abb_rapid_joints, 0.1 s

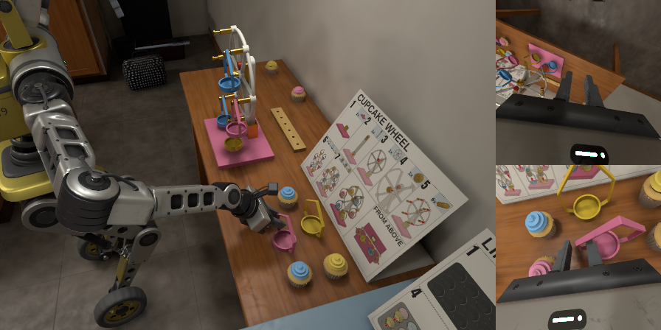R joints 89 90 -120 96 -127 21 -135, 456 -533 43, 67 -12 -73, -17 -98 0, 27. L joints 140 67 -98 122 -53 91 -128, 318 202 372, 18 -29 -94, 18 95 -26, 24. Torso joints 339. Base. Camera 117 -960 768, 36 62 -70, 86 -50 0
T_ROB_R: MoveAbsJ [89.1,89.8,-119.7,96.0,-127.4,21.4,-135.4], vmax, fine, tool0;
T_ROB_R: g_MoveTo 26.9;
T_ROB_L: MoveAbsJ [139.7,66.8,-97.6,122.2,-52.9,90.7,-127.9], vmax, fine, tool0;
T_ROB_L: g_MoveTo 23.9;
Set_torso [338.6];
Set_base [0.0,0.0,0.0];

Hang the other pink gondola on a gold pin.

T_ROB_R: MoveAbsJ [88.7,88.9,-119.9,95.1,-128.0,20.8,-134.3], vmax, fine, tool0;
